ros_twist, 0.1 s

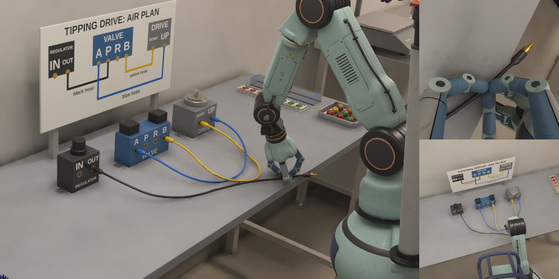R 221 -247 854, -33 -27 -90, -90 39 21, 2, tips 0 -10 133, 7 4 133, -7 4 134. Base. Camera 76 1590 1769, 19 -89 -41, -96 -25 9

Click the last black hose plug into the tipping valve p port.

twist: {linear: {x: 0.000, y: 0.000, z: 0.000}, angular: {x: 0.00, y: 0.00, z: 0.00}}
gripper: {position: 0.000}
thumb: {thumb_x: 0.000, thumb_y: 0.000, thumb_z: 0.000}
index: {index_x: -0.013, index_y: -0.010, index_z: -0.002}
middle: {middle_x: -0.017, middle_y: 0.010, middle_z: 0.001}
cmd_vel: {linear: {x: 0.000, y: 0.000}, angular: {z: 0.00}}
